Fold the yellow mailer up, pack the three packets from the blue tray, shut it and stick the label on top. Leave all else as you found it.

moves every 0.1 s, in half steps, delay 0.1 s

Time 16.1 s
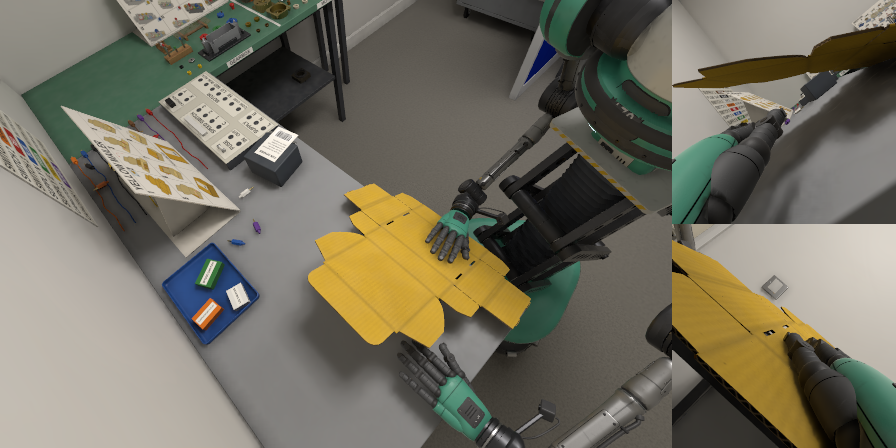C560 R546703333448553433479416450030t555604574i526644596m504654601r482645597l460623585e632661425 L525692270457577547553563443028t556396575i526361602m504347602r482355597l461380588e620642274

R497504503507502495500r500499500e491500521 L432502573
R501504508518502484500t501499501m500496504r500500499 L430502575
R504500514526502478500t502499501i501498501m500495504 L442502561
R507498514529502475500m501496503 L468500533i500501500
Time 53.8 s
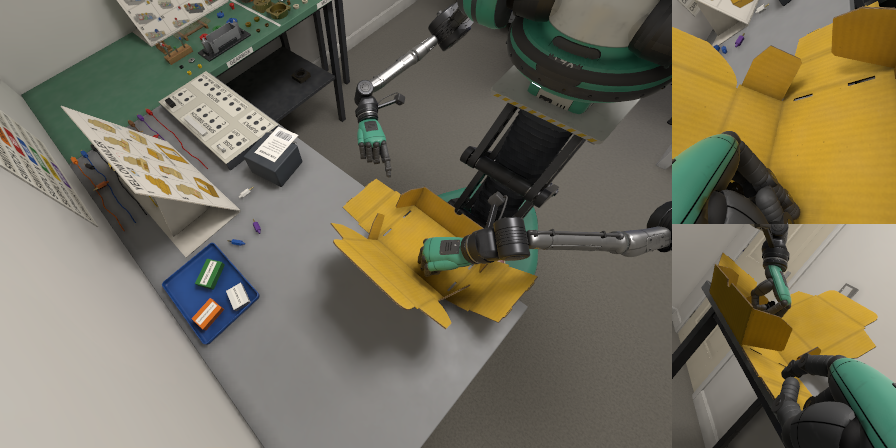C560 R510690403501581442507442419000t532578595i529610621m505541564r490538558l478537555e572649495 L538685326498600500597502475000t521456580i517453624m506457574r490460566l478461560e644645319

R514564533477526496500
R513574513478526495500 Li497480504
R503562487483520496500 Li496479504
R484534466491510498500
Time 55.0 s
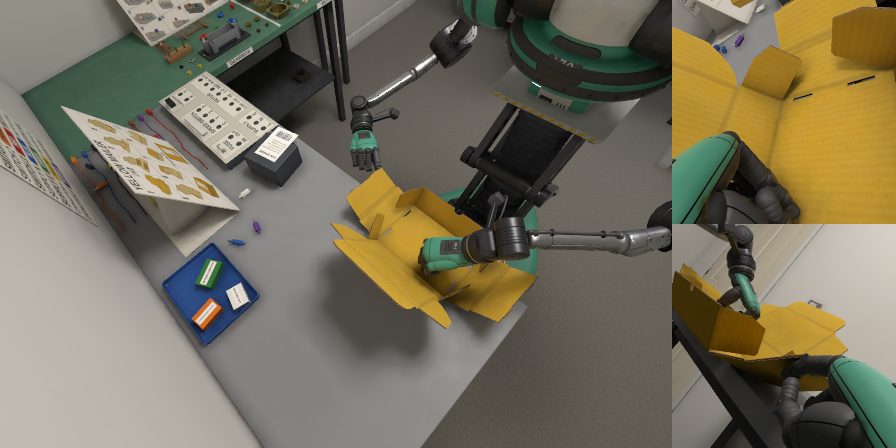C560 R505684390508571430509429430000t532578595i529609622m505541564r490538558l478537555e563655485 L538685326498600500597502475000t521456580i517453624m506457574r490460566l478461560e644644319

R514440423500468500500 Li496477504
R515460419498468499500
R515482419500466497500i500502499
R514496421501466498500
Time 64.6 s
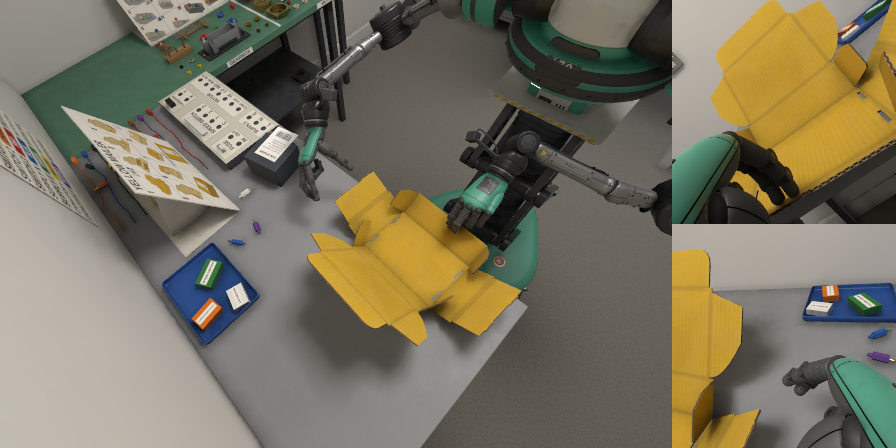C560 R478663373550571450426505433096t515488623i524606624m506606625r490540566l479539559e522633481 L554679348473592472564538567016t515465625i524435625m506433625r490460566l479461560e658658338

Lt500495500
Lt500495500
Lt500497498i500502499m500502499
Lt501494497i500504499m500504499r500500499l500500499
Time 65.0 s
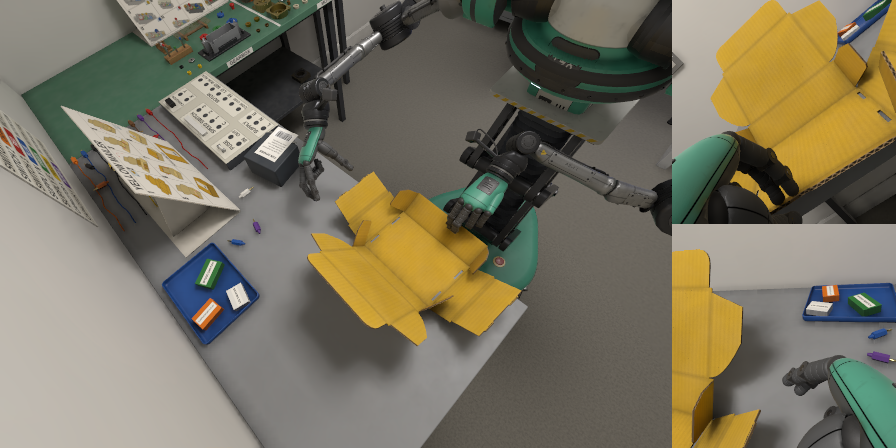C560 R478663373550571450426505433096t515488623i524606624m506606625r490540566l479539559e522633481 L554679348473592472564538566010t515459625i524434626m506433625r490460566l479461560e658658338

Lt501494497i500506499m500505499r500500498l500500498
Lt500496499
Lt500496499r500499498l501499498
Lt500495498i499503499m500503499r500499498
Lt500493498i499504499m500504499l501499498
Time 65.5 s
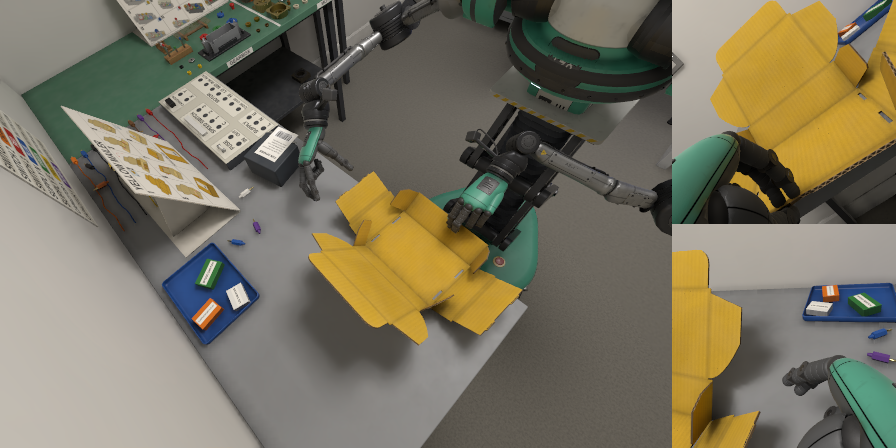C560 R478663373550571450426505433096t515488623i524606624m506606625r490540566l479539559e522633481 L554679348473592472564538566004t516456623i524438625m507436625r490459563l479460557e658658338

Lt501492497r500500498
L502500501500498500500t501492497i499505499m499505498
Lt501490496i499506498m499506498l500500499
L500502500t501490496m499507497
Lt501489495i499507498r500499499l500500499
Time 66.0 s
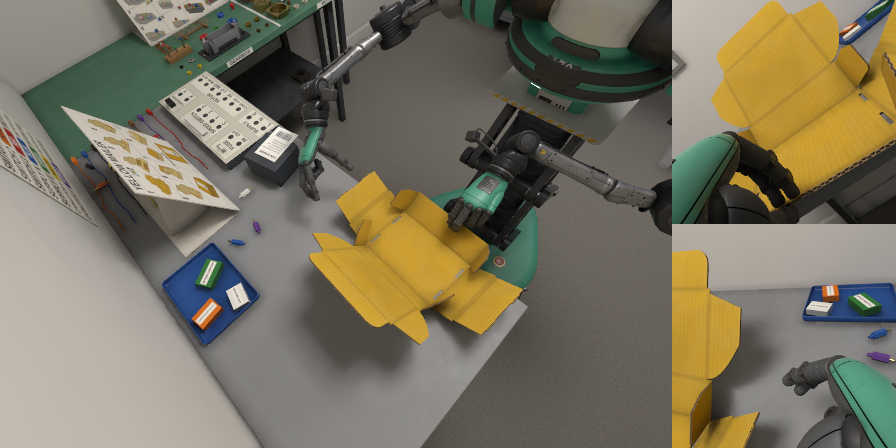C560 R478663373550571450426505433096t515488623i524606624m506606625r490540566l479539559e522633481 L554679348473592472563539567002t515455623i523438625m506437625r490459561l479460555e658658338

Lt502488495m500507497
Rt500504501i500496501m500496500 Lt502487494i499507498m500508497r500499499l500500499
R487510481497496497500 L490502500500494500500t502486494i499508498r500500499e483502502
R469526453494492495500i500497501 L477500499500486500500t502485494m500509497l500500499
R458536431492490491500 L466502498501482498500t502484493i499508497r500500499
R456538427492490491500 L464502496501480498500t502483492i499509497m499509496
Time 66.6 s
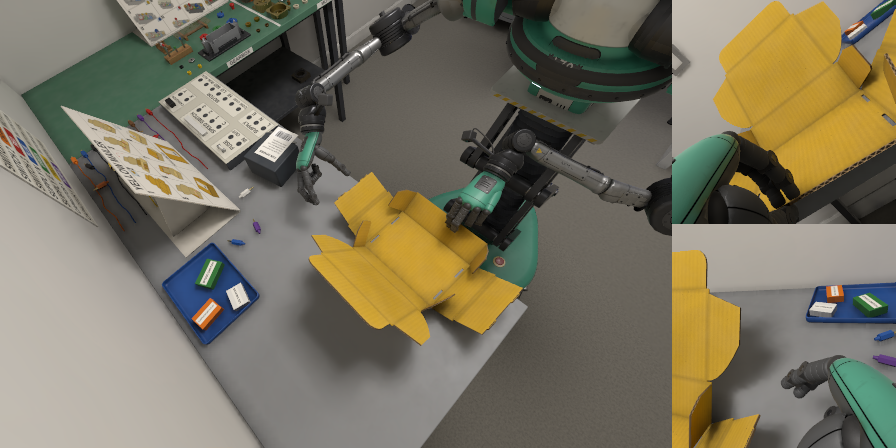C560 R475666367554568451429505430096t515492624i524602625m506602625r490540566l479539559e520638468 L552679348475592470559539570001t515454623i524439625m506437624r490459560l478460554e652659341

R456538427492490491500 L474504497501486498500t502482491m499509496r500499499
R458536429491490492500 Lt503481491i498510497m499510496l500499499
R472524449494494495500 Lt503480490r499500499
R489512475
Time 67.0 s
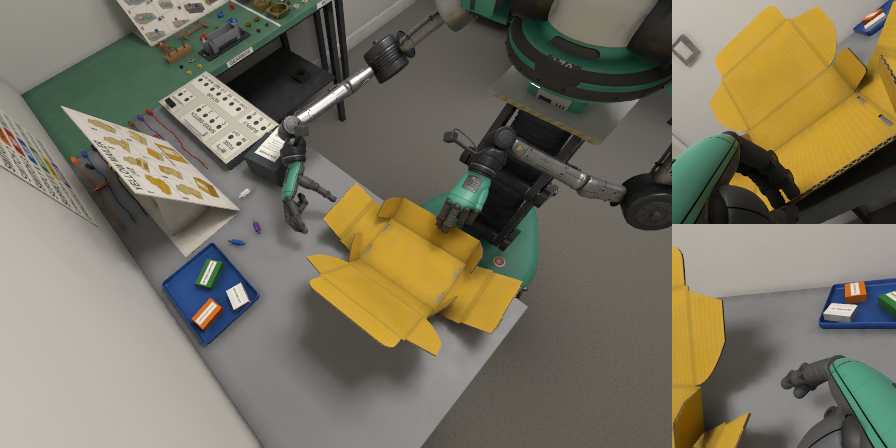C560 R466674352563561451435505424096t515492624i524602625m506602625r490540566l479539559e516637445 L548679348477592468554539575000t515454622i523439625m506438624r490458559l478459553e647661344

Lt503478489i498512496m500511496r500500499
L500504500
R499500502500500500500 Lt503477488i498513495m500512495r500499499l501500499
L497500495499500502500t503476487m499513494r500499499
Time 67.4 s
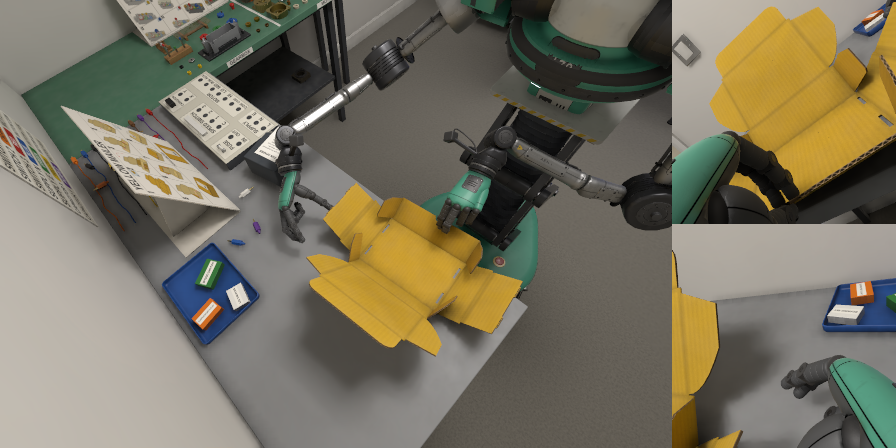C560 R466674351563561451435505424096t515492624i524602625m506602625r490540566l479539559e516637444 L548679348477592468554539575000t515453622i523439625m506438624r490458558l478459553e647661344

L494496492495502503500
L492494491493504505500t504474486i499514495m499513494r500500499l500500499
L490492490493506505500t504476487i499513495m500512495
L490492490495504503500t502489495i499506498m500505498
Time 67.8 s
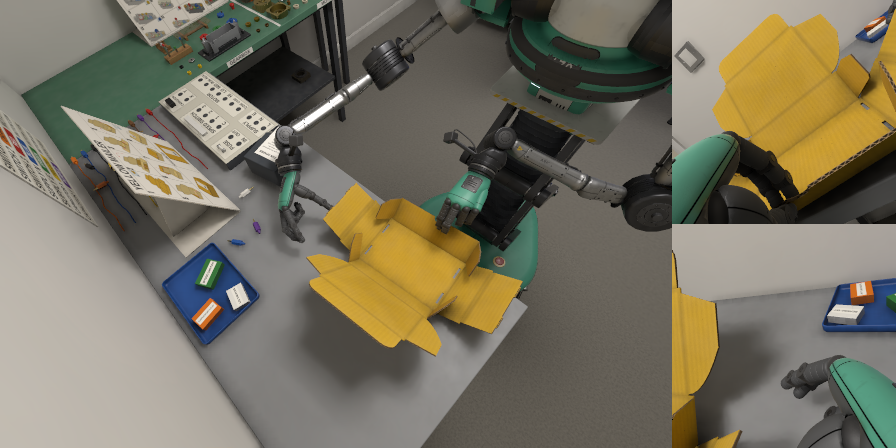C560 R466674351563561451436505424096t515492624i524602625m506602625r490540566l479539559e516637444 L546677346474590465554544572000t515452622i523440625m505439624r490457557l479459552e648660342

L492496491t500501500i499500500m500499500r500500501l500500501
L492498491t500502500i499499500m500498500
L495498491t500503500i500498500m500498500
L495502491t500503500i500498500m500498500
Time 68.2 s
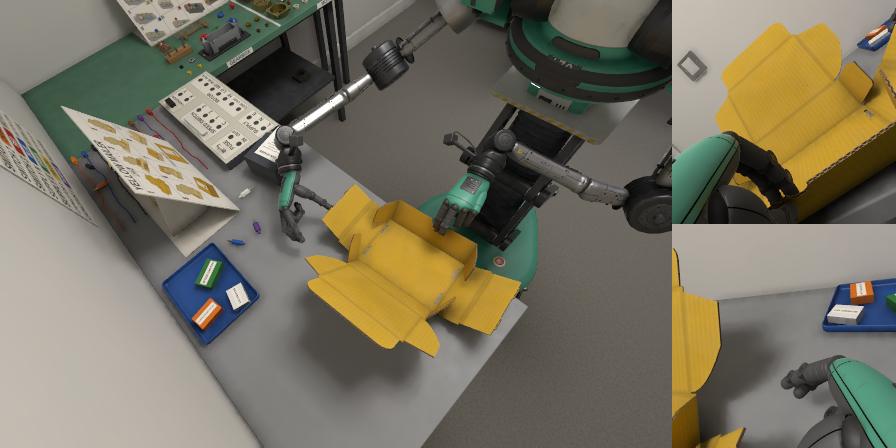C560 R466675351563561451436505424096t515492624i524602625m506602625r490540566l479539559e516637444 L544676344473589464554545571002t515454622i523438625m506437624r490458558l478459552e647660342

L495510491t500503500i500497500m500497500
L494514492i500499500m500499500
L494516492t500503500i500501500m500501500
L495510493t500509501r500500502l500500502
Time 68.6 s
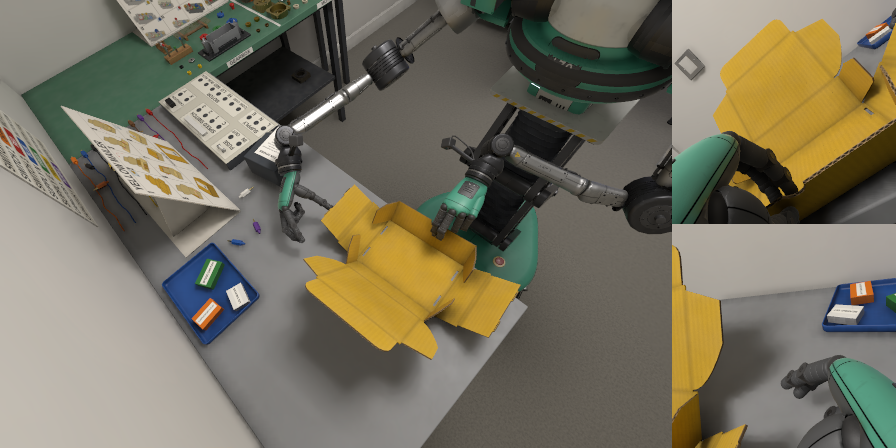C560 R466675351563561451436505424096t515492624i524602625m506602625r490540566l479539559e516637444 L543678343473589464554545571007t515457622i523436625m506435624r490458558l478459553e647659341

Lt500510502i501501500m500502501r500499504l501502505
L500500500t500509502r500502506
Lt500503501i501499500m501499501r500502506l501502505
Lt500497501i500503501m501504501
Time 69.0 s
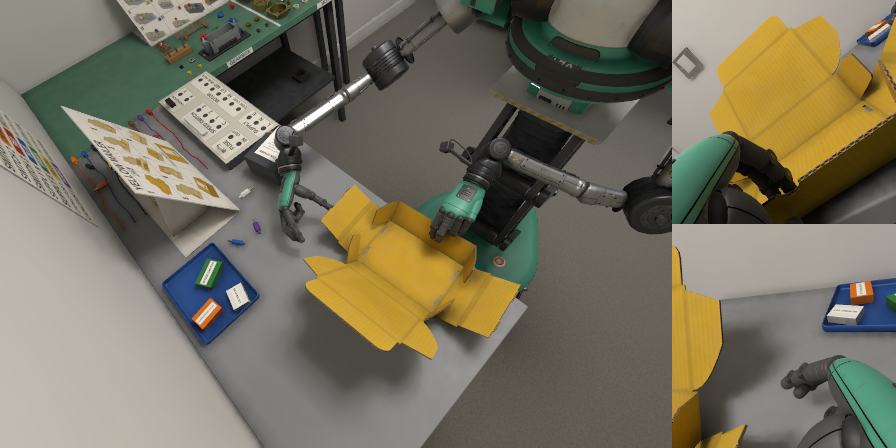C560 R466675351563561451436505424096t515492624i524602625m506602625r490540566l479539559e516637444 L543680342473589464554545571015t515467624i523437625m506437625r490458563l479461557e647659341

hold
Lt500495500i500504500m500505500
Lt500494500i500506500m500504500
Lt500495500i500506500m500501500
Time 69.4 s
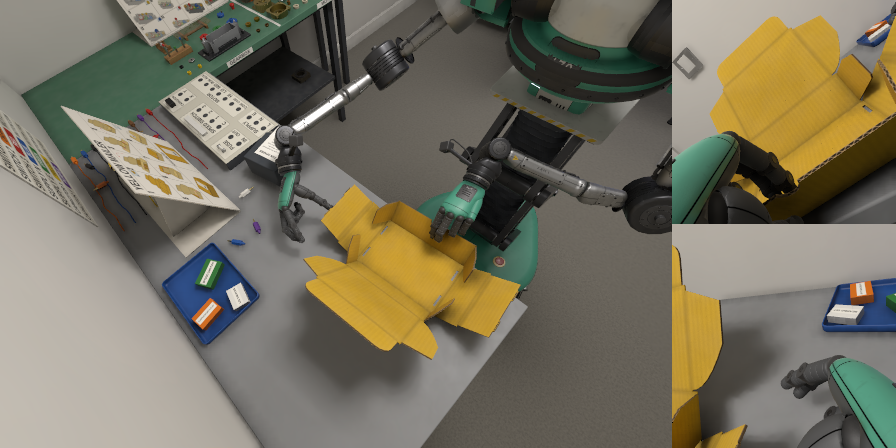C560 R466675351563561451436505424096t515492624i524602625m506602625r490540566l479539559e516637444 L543680342473589464554545571008t515463625i524440626m507440626r490459566l479461559e647659341

Lt500495500i500506500
Lt500498499i500503499m500503499
Lt501487495i499507497m499508497r500500499l500499499
Lt503475488i497513494m499514493r500500497l500500497
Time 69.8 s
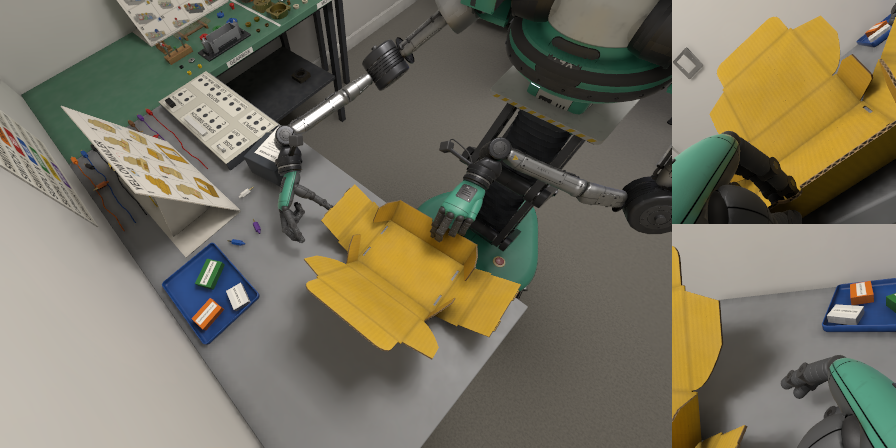C560 R466675351563561451436505424096t515492624i524602625m506602625r490540566l479539559e516637444 L543680342473589464554545571001t515460625i524444626m507443626r490459566l479461559e647659341

Lt505467482i496517492m499516491l501500497
Lr500500497l501500497
Lm497515492r500500497l501499497
hold
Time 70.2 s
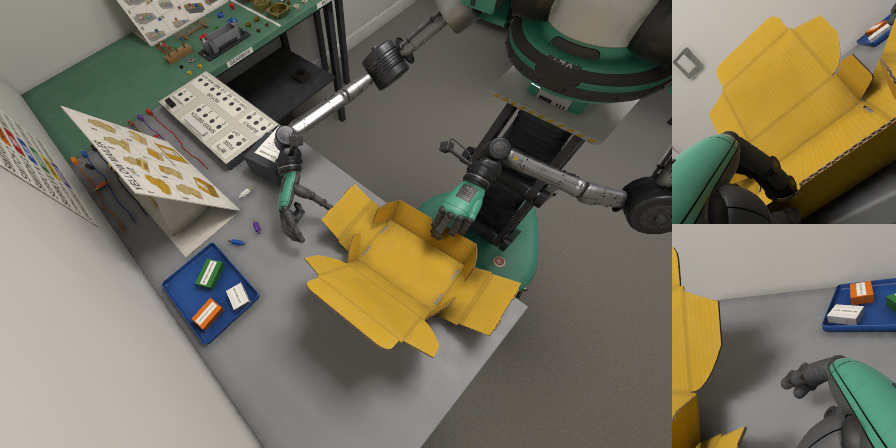C560 R466675351563561451436505424096t515492624i524602625m506602625r490540566l479539559e516637444 L543680342473589464554545571000t516457624i524445625m510445624r490459562l479461556e647659341

Lr500500497l500500498
Lr500500497l500500498
hold
R501498506500502500500 L500500503500502500500 B501499503
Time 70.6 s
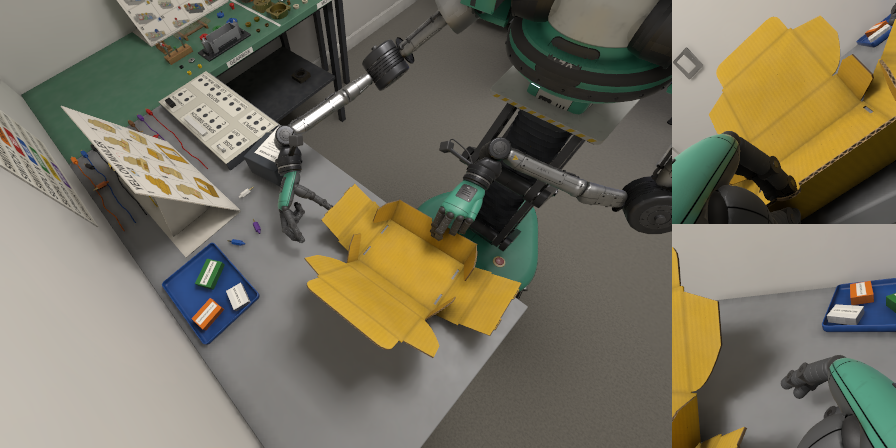C560 R466675351563561451436505424096t515492624i524602625m506602625r490540566l479539559e516637444 L543680342473589464554545571000t515457624i524445625m508445625r491460559l479460553e647659341

R500498513 L501500506500504500500m497516492r499499498l500499499 B501498506
R499500520500504500500 L498500509500504500500 B502496509
R500502526500506500500 L498500512500504500500 B503495512
R499498530500506500500 L497500513500506500500r500499499l500499499 B504494515
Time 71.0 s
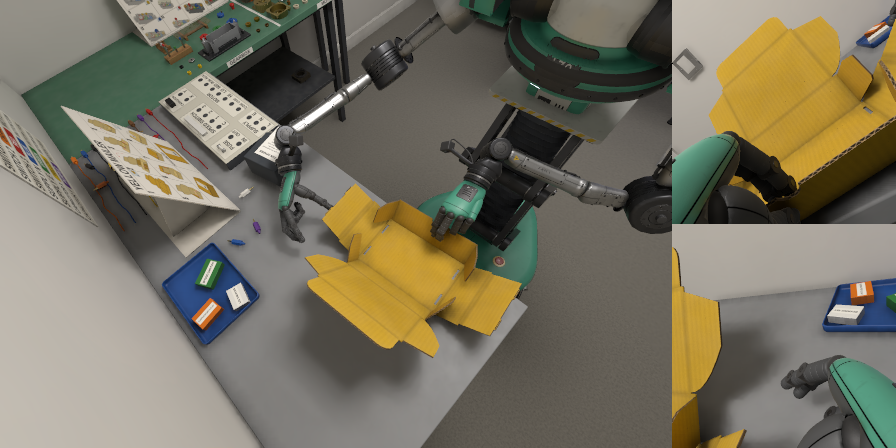C560 R466674351562561451435505424096t515492624i524602625m506602625r490540566l479539559e515638447 L543680342472589464554546571000t515457624i524445625m505445625r490459557l479459552e647659343

R499500533498506499500 L496500515500508500500 B504494517
R499500538500508500500 L497502516501508498500 B504493519
R501500543500508500500 L497502519501508498500e499498494 B505493521
R501500545500508500500 L497502519500508500500 B505492522
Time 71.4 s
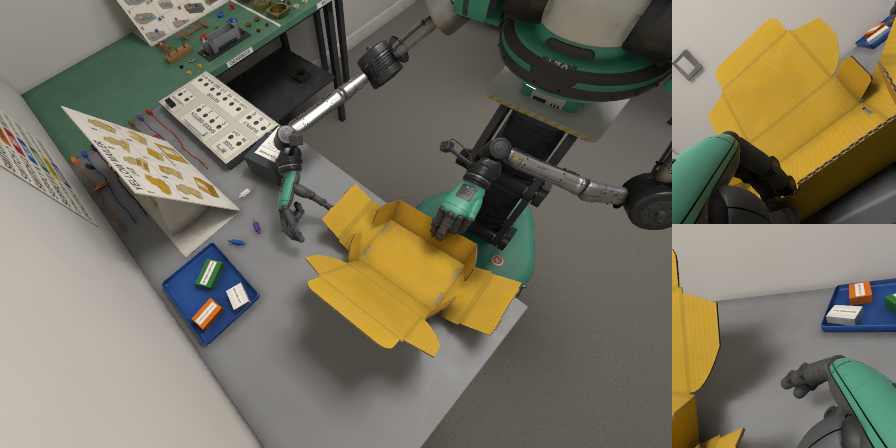C560 R465674351562561451435505424096t515492624i524602625m506602625r490540566l479539559e512640451 L543679342472589464555545570000t514457624i524445625m505445625r490458556l478459551e648659344

R500500544498508499500e508500556 L497502519500510500500 B506491523
R501500545500508500500 L497502519500510500500 B506491524
R500500547500510500500 L496502520501510498500 B506491524
R500500544500510500500 L497502519503508500500 B505491523
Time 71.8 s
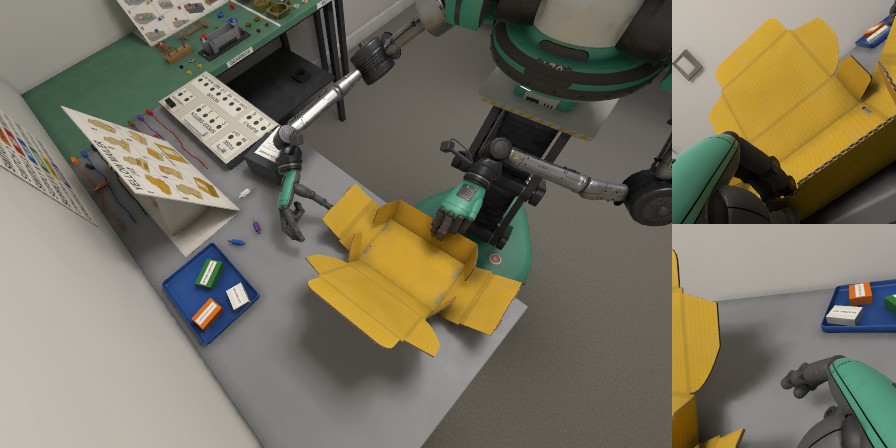C560 R465675351562561451435505424096t515492624i524602625m506602625r490540566l479539559e506640457 L543679342472589463554546570000t514457624i524445625m505445625r490458556l478459551e649659347

R501498543498508499500 L497502519500508500500 B505492522
R500500541500508497500 L497502519500508500500 B505493521
R502500538501506498500 L497502516500508500500 B505493519
R502500533500506500500 L499502514501508498500 B504493517
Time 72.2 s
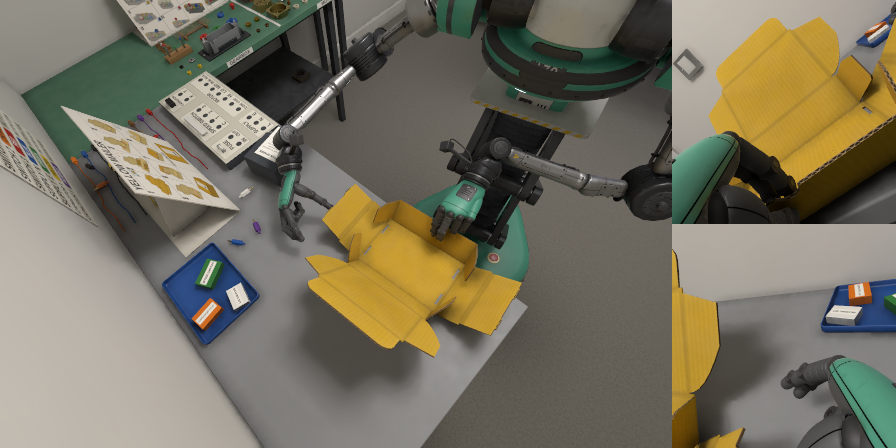C560 R465674351562560450435505424096t515492624i524602625m506602625r490540566l479539559e502639460 L543679342472589464554546570000t514457624i524445625m505445625r490458556l478459551e650659350

R500500528500506500500 L498502512501506498500 B504494515
R499500523 L498502512500504500500 B503495513
R502500517500502500500 L499502507500504500500 B502496510
R501500511500502500500 L499502504 B501498506
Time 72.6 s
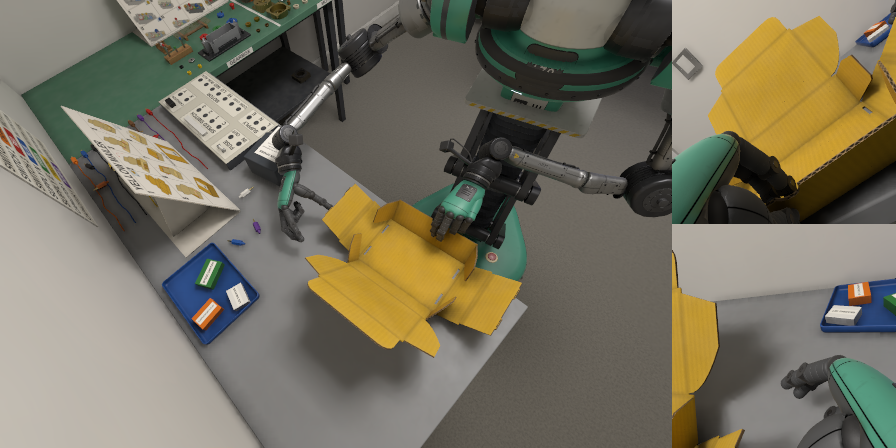C560 R465674351562561451435505424096t515492624i524602625m506602625r490540566l479539559e500638461 L542679342472589464554546571000t514457624i524445625m505445625r490458556l478459551e651659351

hold
hold
hold
R514504486497500497500 L500500500
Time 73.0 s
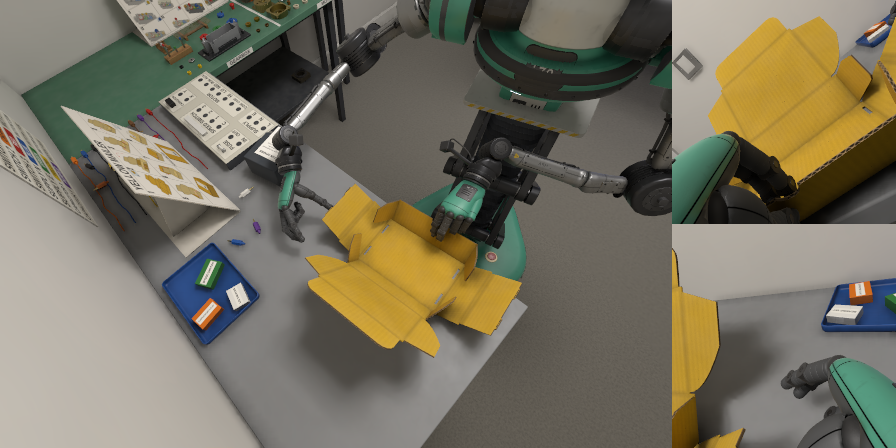C560 R465674351562561451435505424096t515492624i524602625m506602625r490540566l479539559e499638462 L542679342472589464554546570000t514457624i524445625m505445625r490458556l478459551e651659352

R529510472494498495500 L498498499
R536514463492498494500
R533512463494498492500 L500498497
R532504467501498486500
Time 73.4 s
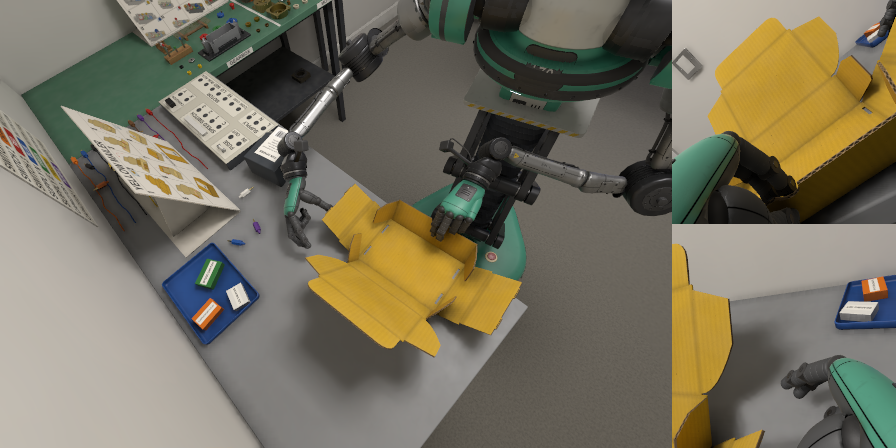C560 R471676345565556449436504423096t515492624i524602625m506602625r490540566l479539559e501642458 L542679342473589464554545571000t514457624i524445625m505445625r490458556l478459551e651659352

R529496472509498476500
R529492475515498473500
R529492475515498473500 Lt505469483i496517492m500516490r500499499
R525494476511490481500 L500500500
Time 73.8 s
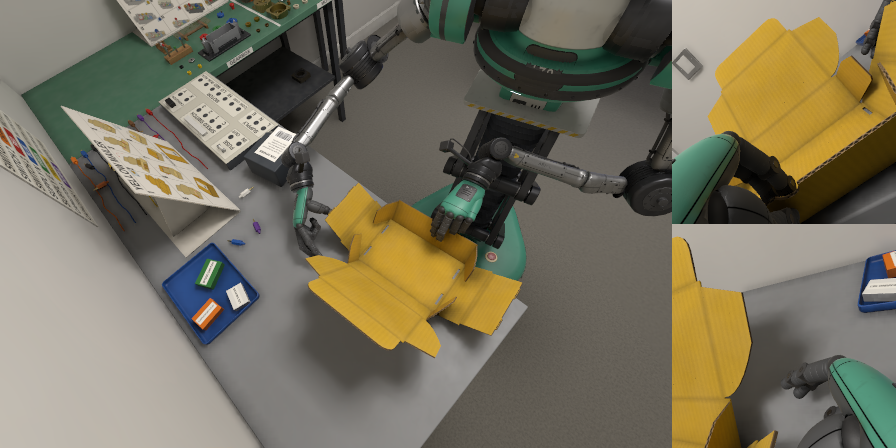C560 R478676339574548454439520423096t514492624i524602625m506602625r490540566l479539559e499642452 L542679342473589464554545571000t514457624i524445625m505445625r490458556l478459551e651659352

R521498478506482487500
R518498478503476490500t501499500
R521498478502474491500
R518498481501474493500
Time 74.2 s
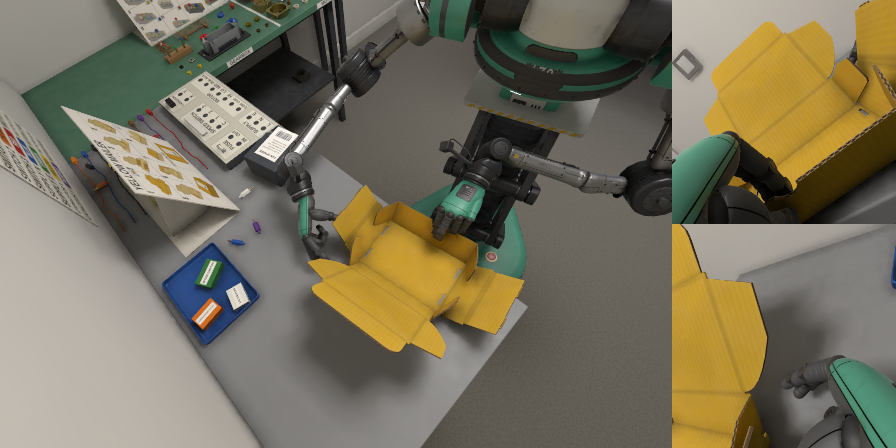C560 R482675335585541466453529417096t514492624i524602625m506602625r490540566l479539559e498642442 L542679342473589464554545571000t514457623i520445625m506445625r490457556l478458551e651659352

R514500483501472493500
R513500485501472493500t502500500
R514498483501472493500 Lt505470484m499516491
R514500483501472493500
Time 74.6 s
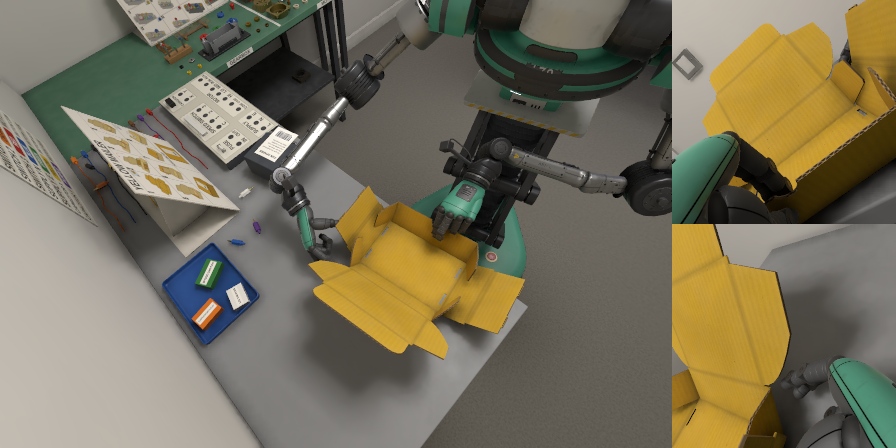C560 R486675332592536484472531409096t515491624i524602625m506602625r490540566l479539559e497640428 L542679342473589464554545571000t514457623i520445625m506445624r490457556l478458551e651659352

R513500485502474494500 L500500500501500498500
R515496497507488495500 L497498495509500492500
R518494510511504496500t502500499 L492496491519500487500
R522496518514514496500t502501499 L489494488524500484500
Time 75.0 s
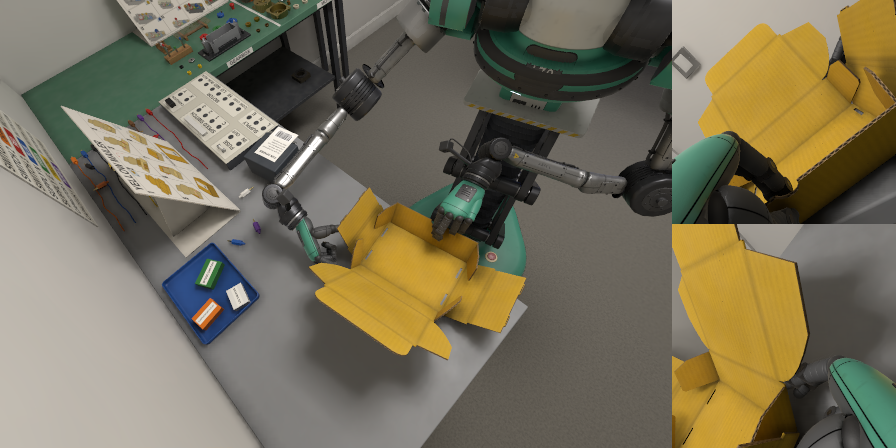C560 R489674331595532498486535407096t515491624i524603625m506602625r490540566l479539559e497638422 L542679341476591468556540572000t514457624i520445625m507446624r490457556l478458551e648659352

R523494516514516496500 L489494488527500480500
R523494516511516496500t501503501 L489494485525500479500
R524496515508518499500t501504502i500498501 L487496484525500479500
R526498516509518502500 L487496484528498479500
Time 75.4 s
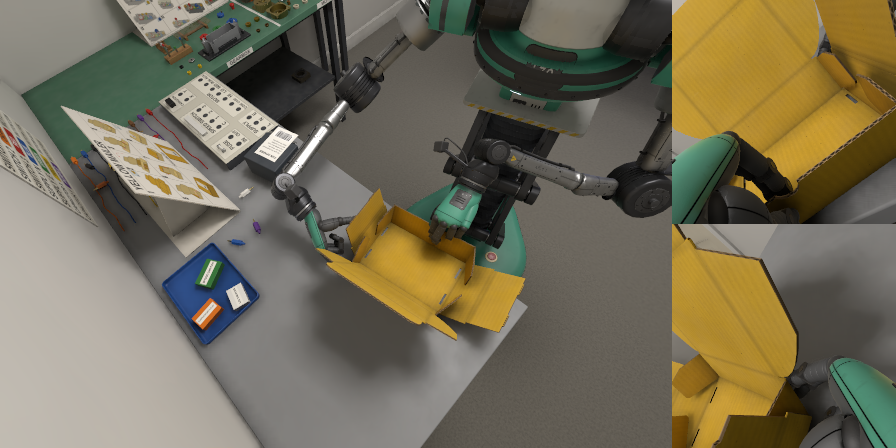C560 R493673334595531489476543413095t516493624i524604625m506603625r490540566l479539559e497641434 L540678340489598485560519578000t514457624i520445625m507446624r490457556l478458551e641659351

R524498515509518502500e498500558 L489498485527498480500e456490490
R521498509506518502500t501500500 L492498491516500487500
R517498501506518502500m501497501
R515498497505518504500m500496501
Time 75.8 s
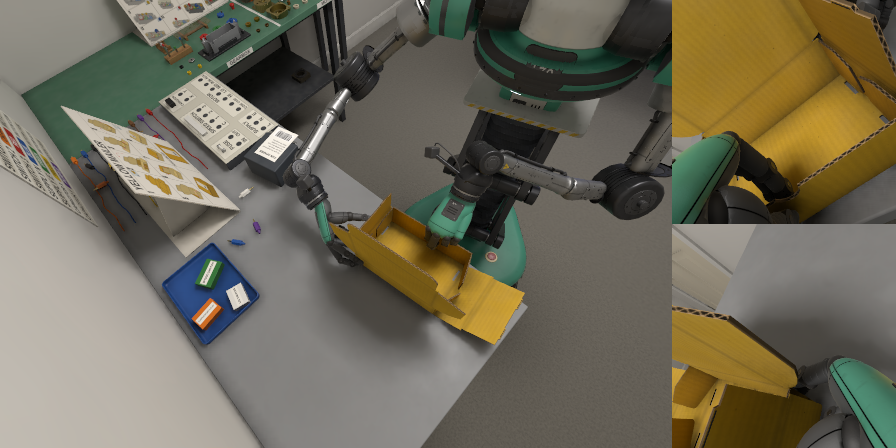C560 R497673336592534478464547420093t516496625i524602626m506605624r490540566l479539559e497641444 L539678338500600500561500579000t513458624i520446625m507446624r490457556l478458551e635657349

R515500497506518505500m500495501
R517504498502518510500
R517506498497518513500t502500500i500501500m500495501 Lt505468483i500515493
R520506498494518513500m500495501
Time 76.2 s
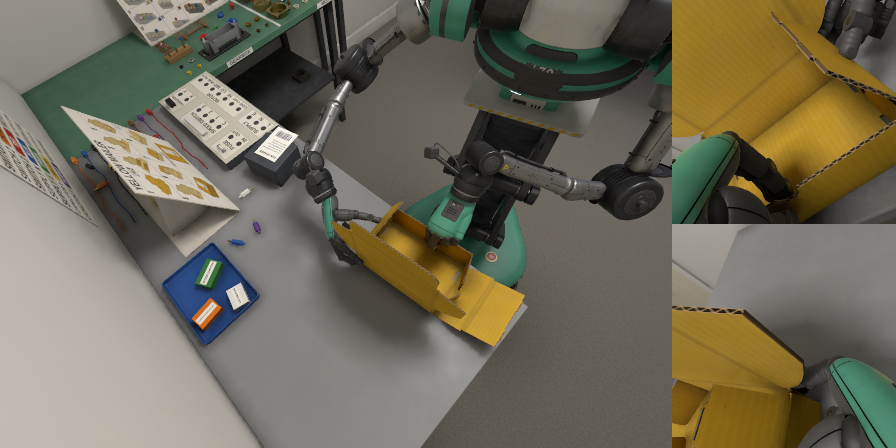C560 R499673335586539467451546426093t514495624i524602626m506603625r490540566l479539559e497640451 L540678338501600500561500579000t513458624i520447625m507446624r490457556l478458551e635657349

R520506498494516513500t503500500
R517506498497510510500 Li499513494
hold
Rt500502500
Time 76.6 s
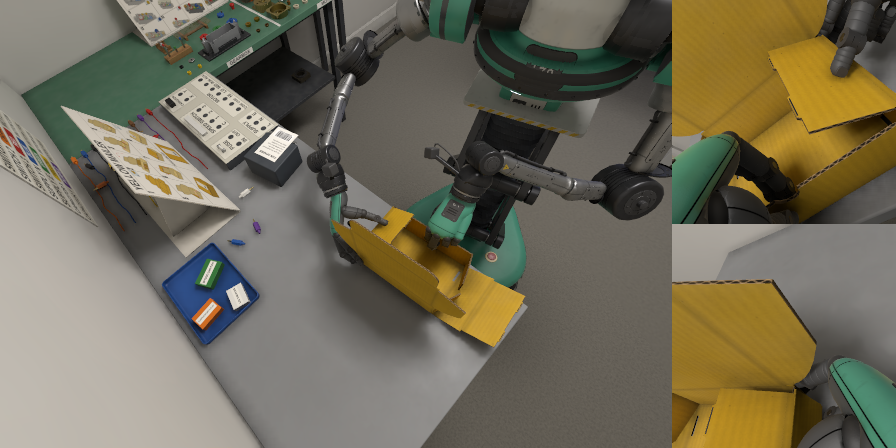C560 R500673335580544459441540430095t517493624i524603625m506603625r490540566l479539559e498639455 L540678338501600500561500579000t513458624i522447625m508446624r490457556l478458551e635657349

Rt499502500m500495501
Rt498502500i500499500 Lt504475489i499509496m498512494
Lt501491497i500503499m499504498
Lt500501500i500499500m500499500
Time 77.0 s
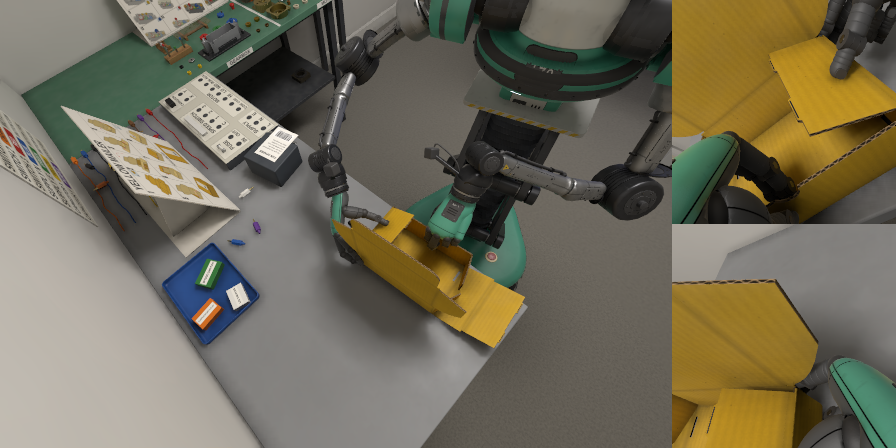C560 R500673335579544459441540430094t517493624i524602625m506603625r490540566l479539559e498639455 L540678338501600500561500579000t513459624i523447625m508446624r490457556l478458551e635657349

R506504499t497503500i500500499 Lt500501500
Ri500501498 Lt501501499i500498500m500498500
Rt496503500i500503498 Lt502500499i500497500m500497500
Ri500503498m500497500 Lt502505499i500493500m500494500r500501501l500501501
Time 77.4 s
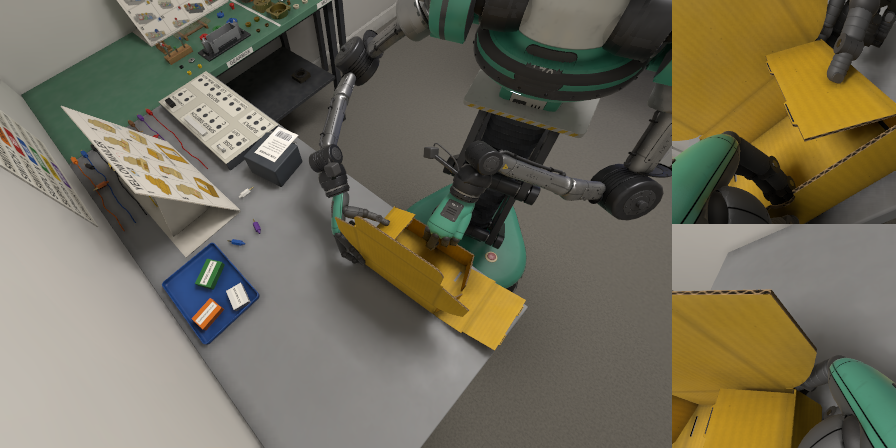C560 R501673335580544459441540430093t518493624i523600626m506602626r490540566l479539559e498639455 L539678338500600500561500579002t512463624i523445625m508445624r490457556l478458551e634657349

Rt495503500i500502500 Lt503509500i500492501m499492501r500503503l501502503
Lt503509501i500493501r500502506l501502505
Rt494503500 Lt501505501m499496501
Lt500501500i501498500r500500503
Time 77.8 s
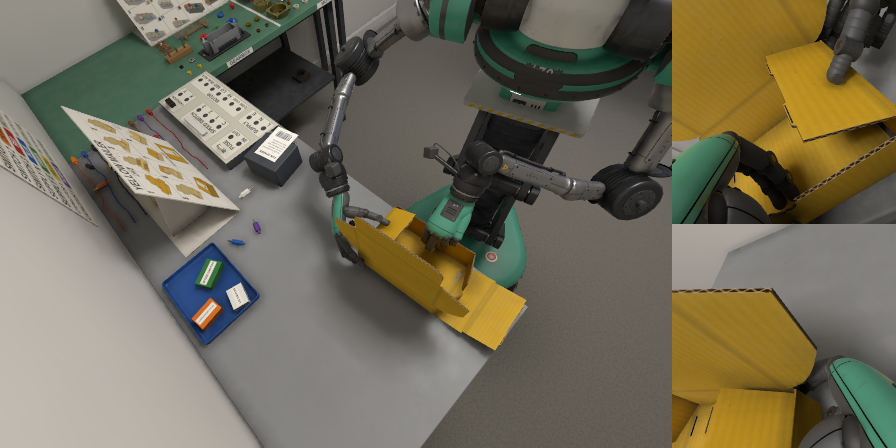C560 R501673335580544459441540430094t517494624i524603625m506602626r490540566l479539559e498639455 L539678338500600500561500579019t515471624i523437626m507437625r490460560l479461555e634657349

Rt494503500 Lr500500502l500500502
Rt493503500m500497500 L500496500t500501500i501498500m500498500r500500502
L502474501t500505500i500495500m500495500r500500502l500500502
L502450504r500500502l500500502
